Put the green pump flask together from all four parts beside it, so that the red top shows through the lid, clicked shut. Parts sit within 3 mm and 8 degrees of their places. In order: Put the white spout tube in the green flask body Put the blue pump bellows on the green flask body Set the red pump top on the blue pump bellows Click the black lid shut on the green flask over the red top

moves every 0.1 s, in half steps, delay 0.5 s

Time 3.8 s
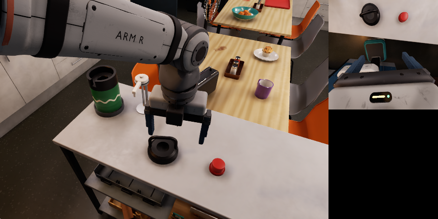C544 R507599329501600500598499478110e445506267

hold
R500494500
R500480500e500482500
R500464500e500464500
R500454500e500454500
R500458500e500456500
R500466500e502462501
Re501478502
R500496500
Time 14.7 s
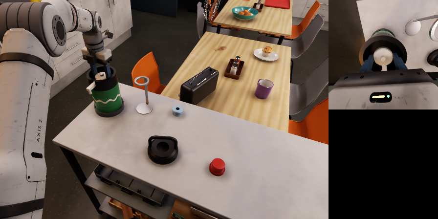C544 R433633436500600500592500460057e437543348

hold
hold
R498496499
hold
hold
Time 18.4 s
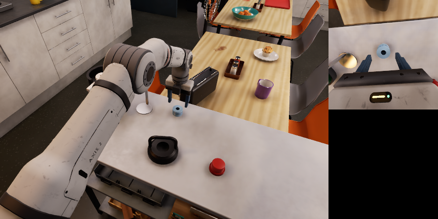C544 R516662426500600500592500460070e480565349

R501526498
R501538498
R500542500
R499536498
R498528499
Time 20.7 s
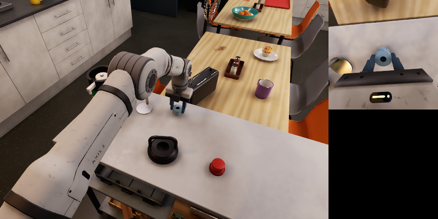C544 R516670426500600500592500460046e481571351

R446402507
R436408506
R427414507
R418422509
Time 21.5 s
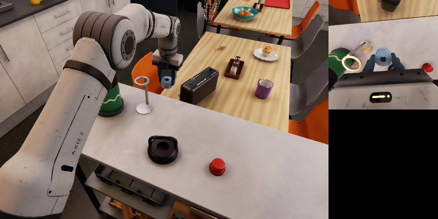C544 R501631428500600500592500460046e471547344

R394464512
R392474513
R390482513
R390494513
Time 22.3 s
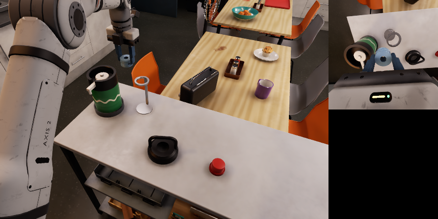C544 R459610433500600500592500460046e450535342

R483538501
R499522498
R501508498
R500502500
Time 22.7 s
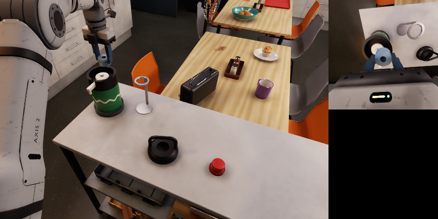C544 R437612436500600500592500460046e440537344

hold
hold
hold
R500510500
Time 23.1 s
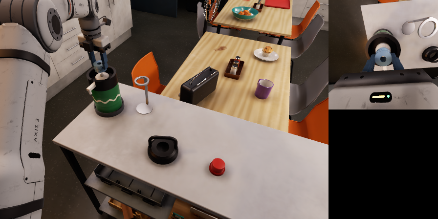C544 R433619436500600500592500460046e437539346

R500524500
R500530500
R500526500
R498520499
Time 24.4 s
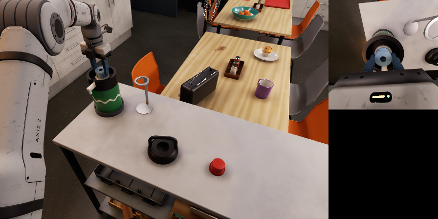C544 R433627437500600500592500460046e437542347

hold
hold
hold
R500478500
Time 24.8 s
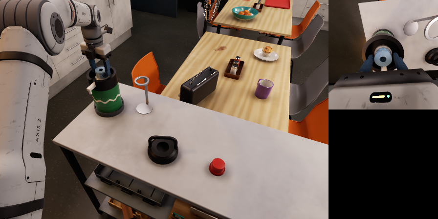C544 R433627436500600500592500460062e437542347

R503458497
R522444482
R548444465500500500503
R572462449
R583486440
R589506435
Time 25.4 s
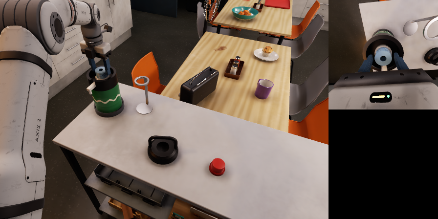C544 R433623436500600500592500460062e437540346

R591514436
R589518435
R589522435498500499504
R589524435
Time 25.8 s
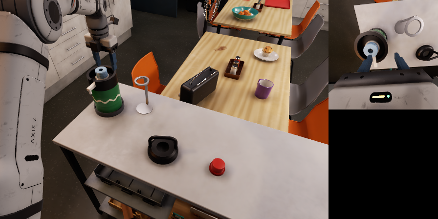C544 R444615428500600500592500460065e441532340

R588526437
R586530436
R586530436
R586532436
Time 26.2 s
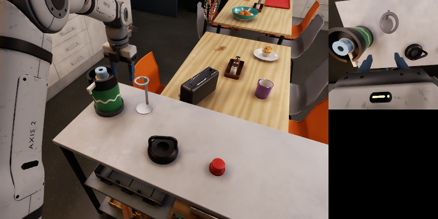C544 R463618415500600500592500460065e449523331

R586532436
R586534438
R586534438
R586536438
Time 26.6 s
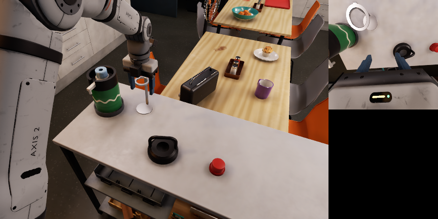C544 R481625401500600500592500460069e458519325

R586538438
R586540438
R585540440
R583540440
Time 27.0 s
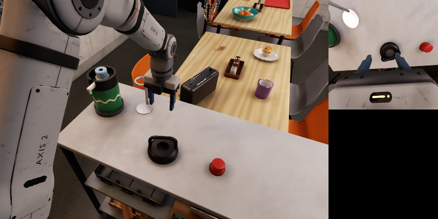C544 R500632388500600500592500460069e466518321

R583542440
R583544440500500500500
R583544441
R578544444
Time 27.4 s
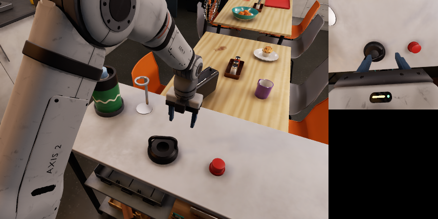C544 R518640375500600499592500460069e477520318

R568544449
R548538465
R529528480
R513514491
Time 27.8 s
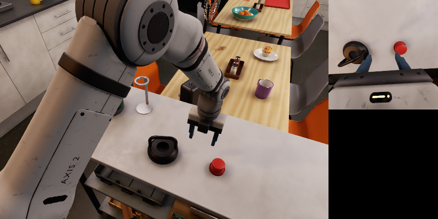C544 R535649362500600499592500460069e488524315

R506504495
hold
hold
hold
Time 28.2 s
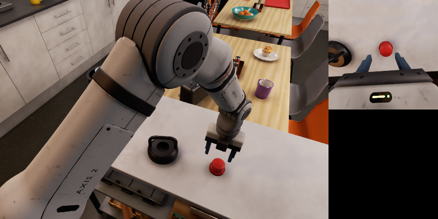C544 R548658353500600499592500460069e499530312

R501514498
R501532496
R503546497
R502550499
R500544500
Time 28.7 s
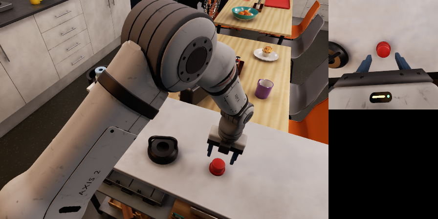C544 R549659352500600499592500460069e500532312

R500530500
R500514500
R500504500
hold
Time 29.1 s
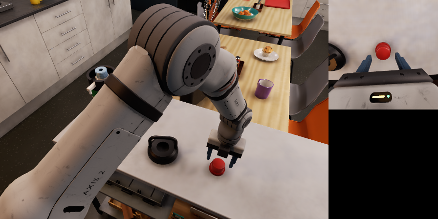C544 R550665352500600499592500460069e502535313

R500500500502500501465
hold
hold
hold
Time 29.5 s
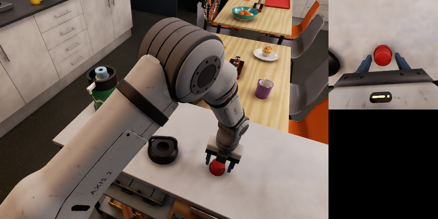C544 R550671352500600499592500460069e505540315

hold
hold
hold
hold
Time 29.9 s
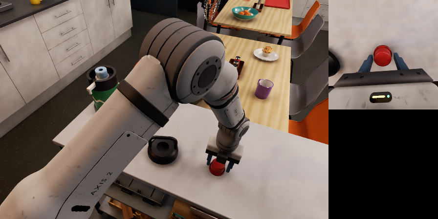C544 R550672352500600500592500460057e505540315

R498480499
R495458503
R481434513
R466424523
R449422537
R436428545
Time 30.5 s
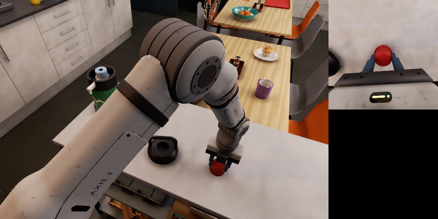C544 R550672352500600500592500460046e505540315

R429436549
R427442553
R425446555
R420450557
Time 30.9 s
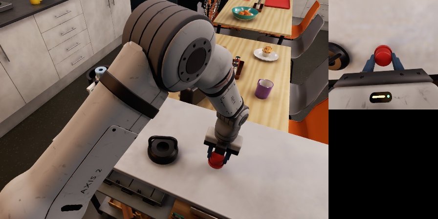C544 R545658355500600500592500460046e496529313

R419454559500500500500
R420456557
R420458557
R417460559
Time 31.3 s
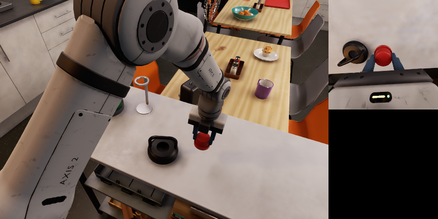C544 R532646365500600500592500460046e487523314

R417462560
R417464560
R417464560
R417466560
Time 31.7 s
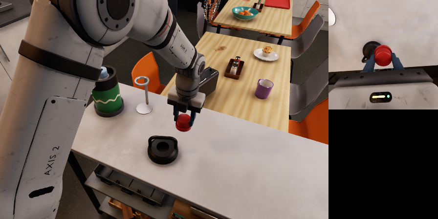C544 R513635378500600500592500460046e473517317

R417468560
R417470560500500500500
R414470562
R414470562
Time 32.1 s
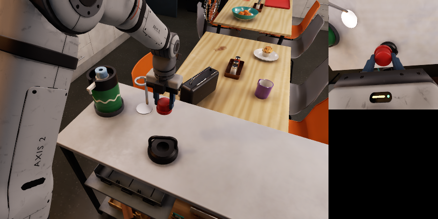C544 R497628390500600500592500460046e466516319

R414472562
R416474562
R414474562
R414476562
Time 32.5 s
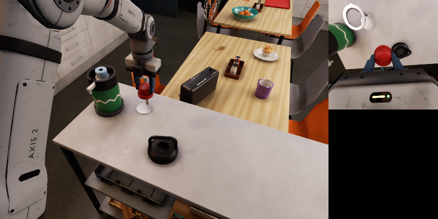C544 R480621402500600500592500460046e457518324

R414478562
R414480562
R417484559
R427490553
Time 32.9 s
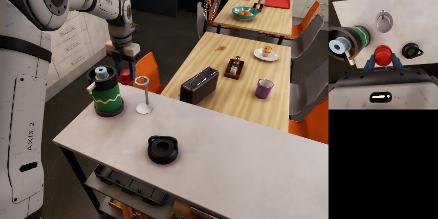C544 R462615416500600500592500460046e450522330

R454506534
R481520515
R497518503
R500508500500500500500
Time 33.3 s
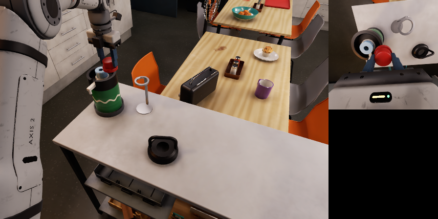C544 R443610429500600500592500460046e442530338

hold
hold
hold
hold
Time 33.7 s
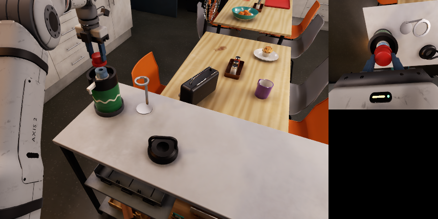C544 R433611437500600500592500460046e437538345

R499512498
R499524496
R499528498
R500526500
R500522500
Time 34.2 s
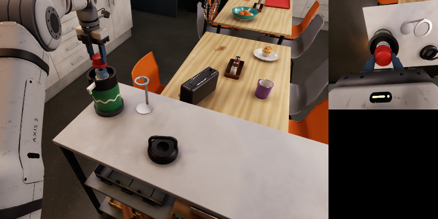C544 R433612437500600500592500460046e437538345

R501518498
R501510498
hold
hold
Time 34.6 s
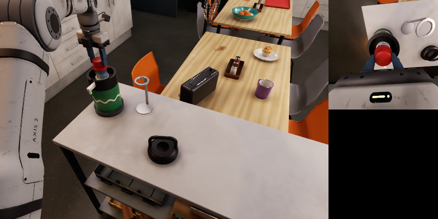C544 R433616436500600500592500460046e437539345

R500502500500500500516
hold
hold
hold
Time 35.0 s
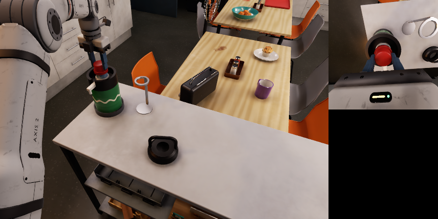C544 R433619436500600500592500460046e437539346

hold
hold
hold
hold
R500480500
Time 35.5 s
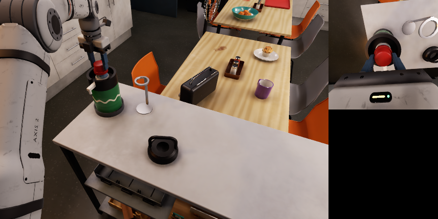C544 R433620436500600500592500460055e437539346

R503460497500502500496
R522448477500512500500
R542452456500524500490
R563472436500532500500
R575492426500536500495
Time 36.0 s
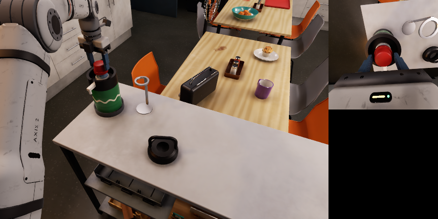C544 R433620436500600500592500460062e437540346

R580508422498538499500
R580514422498538499495
R580518422498536499500
R578522423500536500500
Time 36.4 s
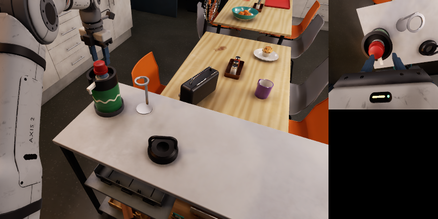C544 R439610430500600500586500450052e439533341

R578526423500538500500
R577528425499538498500
R577532425499538498500
R575536426500538500500
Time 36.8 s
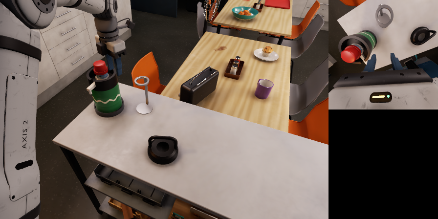C544 R455612414500600500569500428042e446521329

R575542426500538500500
R574546428498536499500
R569552431498536499500
R565558436499538498500
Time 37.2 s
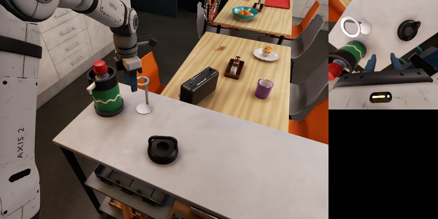C544 R472618398500600500547500412042e453514320

R557566444501536498500
R545570455500532500500
R527560473500524500500
R512542487499516498500
